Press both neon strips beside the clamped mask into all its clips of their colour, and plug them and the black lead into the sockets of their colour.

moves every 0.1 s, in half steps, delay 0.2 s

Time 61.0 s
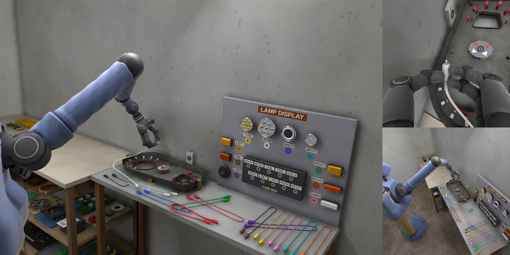C516 R458668741552585505461529412004t500485659i515513660m485512660e436541645

R510514495506516504500
hold
hold
hold
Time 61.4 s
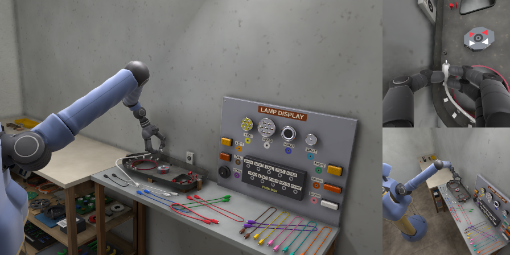C516 R463677740547589499439531427004t500485659i515513660m485512660e441548646

R498494498500498498500
R494486498500492496500
R488470497500484494500
R480446497497470488500
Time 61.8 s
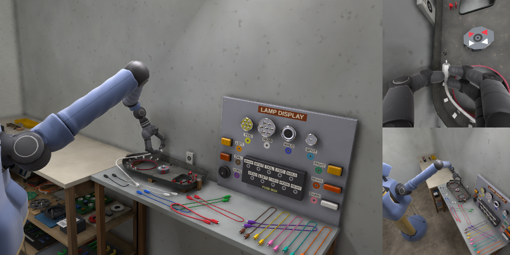C516 R463677740547588500439532427004t500485659i515513660m485512660e441548645

R472424496495458482500
R466410498492450477500
R464404495490446473500
R464402497488446467500
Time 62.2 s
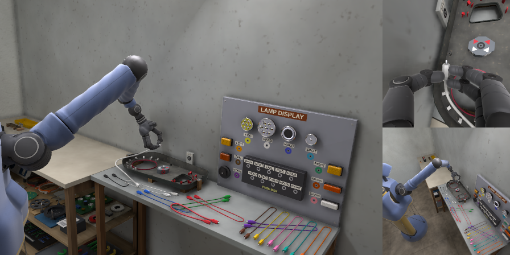C516 R460667740554584509459535416004t500485659i515513660m485512660e439540641

R466402498487448465500e478458472
R466404498485452463500e492474475
R470404496483458463500e475466480
R476402494485472465500
